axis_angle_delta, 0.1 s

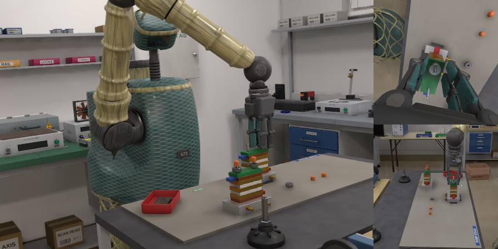R 548 52 134, 1 1 -100, 99 -11 1, 37. Camera 1482 -972 410, -78 61 -15, 62 78 -6

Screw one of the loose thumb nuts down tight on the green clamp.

position: -0.1 0.1 -0.1; rotation: 0.01 0.01 1.00 1.0
